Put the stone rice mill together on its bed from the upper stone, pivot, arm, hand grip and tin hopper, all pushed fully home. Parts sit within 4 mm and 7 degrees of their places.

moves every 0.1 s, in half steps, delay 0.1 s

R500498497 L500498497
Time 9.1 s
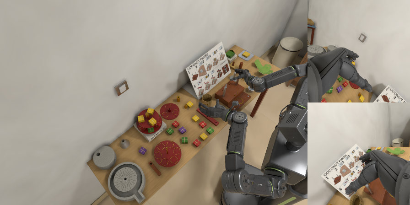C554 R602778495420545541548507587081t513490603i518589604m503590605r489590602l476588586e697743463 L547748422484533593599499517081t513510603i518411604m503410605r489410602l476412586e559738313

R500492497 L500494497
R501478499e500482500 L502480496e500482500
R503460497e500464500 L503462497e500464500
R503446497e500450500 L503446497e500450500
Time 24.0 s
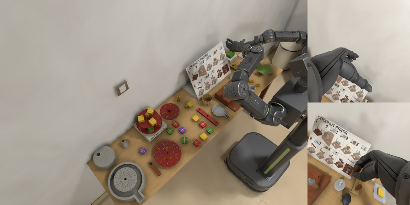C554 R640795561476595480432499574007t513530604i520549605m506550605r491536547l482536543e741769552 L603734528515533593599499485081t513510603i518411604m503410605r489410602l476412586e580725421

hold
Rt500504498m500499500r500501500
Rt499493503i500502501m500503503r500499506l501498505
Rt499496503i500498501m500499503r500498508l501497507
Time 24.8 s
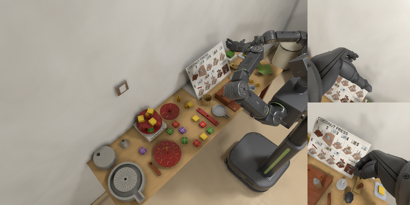C554 R640795560476595480433499574000t513535605i520543605m505543606r491534555l482533550e741768552 L603734528515533593599499485081t513510603i518411604m503410605r489410602l476412586e580725421

Rt501513495i499494498m499494497r500500497l500500498
Rt500505499i500497500m500497499l501500498
Rr500500498l501500498
Rt500503499m500498499r500500498
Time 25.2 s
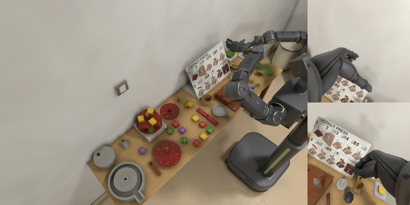C554 R640795560477595480433499574000t513536605i520543606m505542605r491534552l483533547e741768552 L603734528515533593599499485081t513510603i518411604m503410605r489410602l476412586e580725421

R502504492501506498500t500500499i500502500m500502500r500500499
R503512486500512496500t500490500i501510500m500511500r500500502l500500501
R507528474500526491500t500482500i501517500m500515500r500500502l500500503
R512544463502540485500t500482500i500515500m500517500e477490508
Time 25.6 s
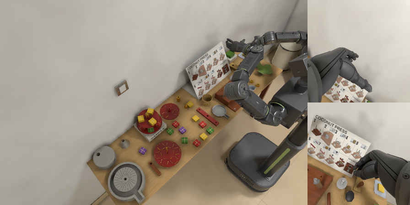C554 R641797558477596481439501579012t513528605i521551606m505552605r491534553l482533548e740768552 L603734528515533593599499485081t513510603i518411604m503410605r489410602l476412586e580725421

R516558451502554480500i499511500r500500502e456472510
R516568443503562479500e436440508
R516574438504566477500e408394497
R519576442505568475500r500500501e382370482
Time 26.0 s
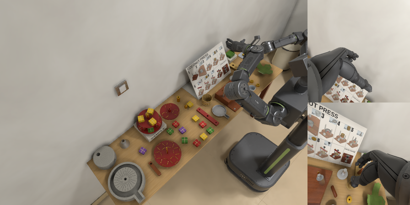C554 R643810549484598489471506595034t513516604i520562606m505562605r491534555l482533550e730759553 L603734529514533593599499485081t513510603i518411604m503410605r489410602l476412586e580724421

R521576450504564477500e370382471
R519580458503556479500e368420470
R512586466502540485500e377458475
R505590475501526489500e388484479
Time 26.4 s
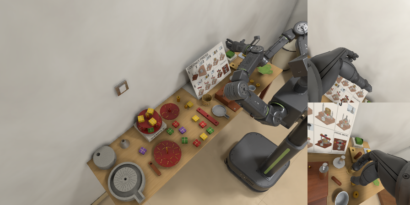C554 R646825541494600495506505600034t513516604i520562606m505563605r491533555l482533550e707742548 L603734528514533593599499485081t513510603i518411604m503410605r489410602l476412586e580725421

R500592484500514496500e408510488
R497594489e427538500
R498590492e444554510
R498584495e455560511
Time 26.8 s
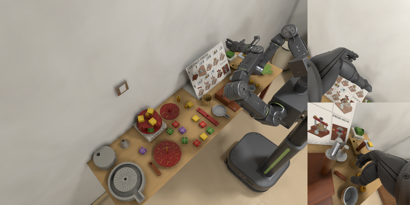C554 R646842539496600495513505599034t513516604i520562606m505563605r491533555l482533550e692747547 L603734528515533593599499485081t513510603i518411604m503410605r489410602l476412586e580725421

R502574497e465554510
R501562498
R502546497
R501532498e495536509
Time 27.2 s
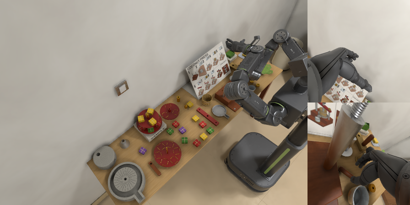C554 R646854539496600495513505599034t513516604i520562606m505563605r491534555l482533550e686756549 L603734528515533593599499485081t513510603i518411604m503410605r489410602l476412586e580724421

R501518498e502526508
hold
hold
R501498498
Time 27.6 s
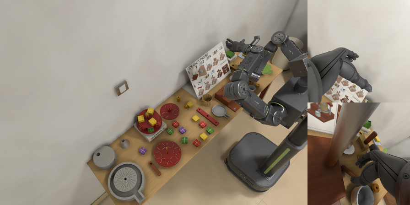C554 R646856538496600495512505599034t513516604i520562606m505563605r491534555l482533550e687759550 L603734528515533593599499485081t513510603i518411604m503410605r489410602l476412586e580725421

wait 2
R501502498
R501508498
R503512499500498500500
R503512499
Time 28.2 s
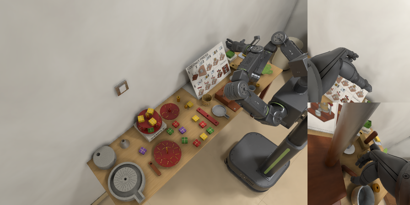C554 R646858538496600495512505599034t513516604i520562606m505563605r491534555l482533550e686760550 L603734528515533593599499485081t513510603i518411604m503410605r489410602l476412586e580725421

R503512499
R501512498500498500500
R501512498
R501512498500498500500
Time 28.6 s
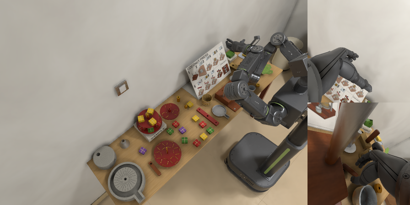C554 R646860539496600495511505599034t513516604i520562606m505563605r491534555l482533550e686762550 L603734528515533593599499485081t513510603i518411604m503410605r489410602l476412586e580725421

R503512499
R503512499500498500500
R501512498
R501512498500498500500
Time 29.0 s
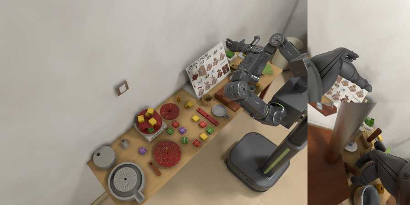C554 R646863539496600495510505599034t513516604i520562606m505563605r491534555l482533550e685764550 L603734528515533593599499485081t513510603i518411604m503410605r489410602l476412586e580725421

R501512498
R503512499502498501500
R503510499
hold
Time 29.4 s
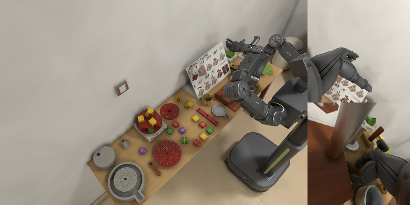C554 R646864539496600496509505599034t513516604i520562606m505562605r491534555l482533550e685766551 L603734528515533593599499485081t513510603i518411604m503410605r489410602l476412586e580724421

R501498498
hold
Ri500501499
hold
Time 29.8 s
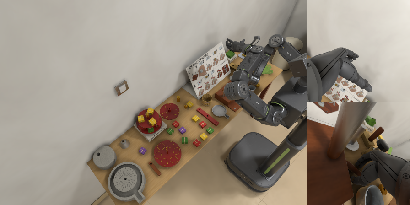C554 R646864539496600496509505599034t513516604i520563605m505562605r491534555l482533550e685766551 L603734528515533593599499485081t513510603i518411604m503410605r489410602l476412586e580725421

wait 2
Rt500504500i500497500m500496500
R501500498503502499500m500495500
R501502498504502497500t500504500i500496500m500495500
R501502498506502497500t500504500i500497500m500495500
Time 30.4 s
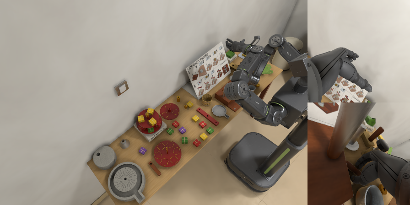C554 R646865539496600496509504599028t513519604i520560605m505559605r491534555l482533550e684766550 L603734528515533593599499485081t513510603i518411604m503410605r489410602l476412586e580725421

R499500497506502497500i500497500m500495500
R499500497t500503500i500497500m500495500
R501500498503502499500t500504500i500497500m500495500
Ri500497500m500495500
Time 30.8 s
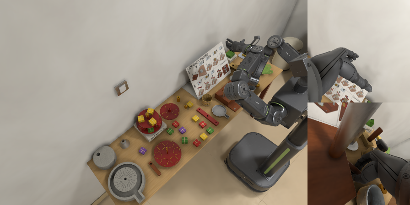C554 R646865539498600499511501599020t513523604i520557605m505553605r491534555l482533550e682766550 L603734528515533593599499485081t513510603i518411604m503410605r489410602l476412586e580725421

Rt499504500i500497500m500495500
Rt499499500i500497501m499500500
Ri500497501m500501500
Ri500496500
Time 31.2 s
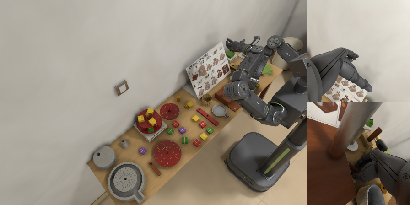C554 R646865539498600500511500599016t513524605i520553605m505550605r491534555l482533550e682766549 L603734528515533593599499485081t513510603i518411604m503410605r489410602l476412586e580725421

R500498500i500494500
R500494500i500494500
R501488498i500494500
R501482498t501506499i499498499m500498499
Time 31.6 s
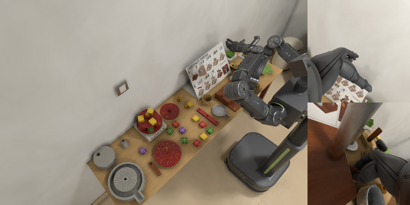C554 R646864539498600500511500599015t512523605i521548606m506551605r491534555l482533550e682766550 L603734528515533593599499485081t513510603i518411604m503410605r489410602l476412586e580725421

R501472498t502512497i499497498m500495498r500500498l500501498
R501464498t502516495i498495497m499493497l500500498
R501450498t502514496m499494498r500500497l501500498
R501436498i498492497l501500498e517448494
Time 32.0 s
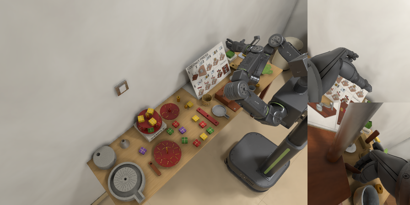C554 R646859539498600500511500599012t513525604i520549606m505550605r492533554l482533548e685762550 L603734528515533593599499485081t513510603i518411604m503410605r489410602l476412586e580725421

R501424498m500494498r500500498e512422482
R502414501r500500498l500500498e518412476
R503404504e535416478
R504396509t501513496r500500498l500500498e545412472
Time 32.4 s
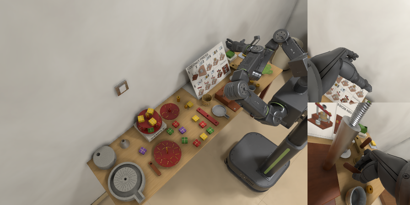C554 R646845539498600500511500599012t513525604i520549606m505550605r492533551l482533546e689747546 L603734528515533593599499485081t513510603i518411604m503410605r489410602l476412586e580725421

R504388514500498500500e556406465
R503382520499496502500r500501498l500501498e572414465
R500382525499488511500e596436476
R494388531498478520500e617464492
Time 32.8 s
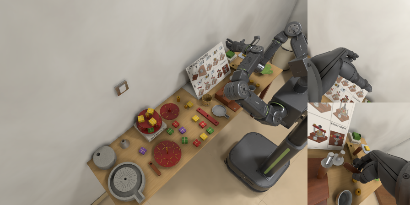C554 R646825542497600499509501600012t512525604i520549606m505550605r492534549l482534544e702732541 L603734528515533593599499485081t513510603i518411604m503410605r489410602l476412586e580725421

R486396538498464529500e634504510
R477406542497454537500r500501499l500501499e644552530
R466422541495448543500e635594541
R457436536491446545500e612614542
